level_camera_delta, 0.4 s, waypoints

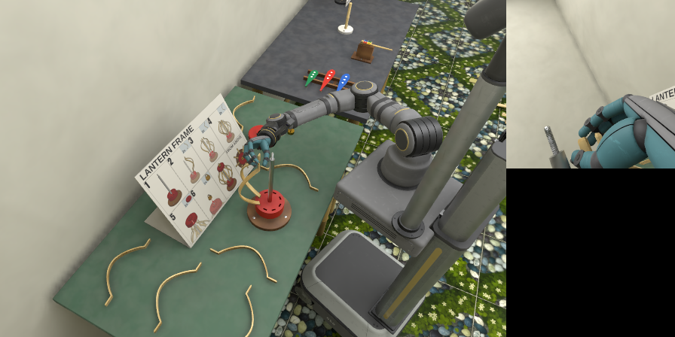R 19 803 694, 16 4 -99, -90 -41 -16, 15, tips 13 25 104, 20 53 105, 5 53 105. Base. Camera 1066, 0 77 64, 100 0 0

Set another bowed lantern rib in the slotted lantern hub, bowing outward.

R500477504518505505501t500500500i500500500m501500500 B500500500
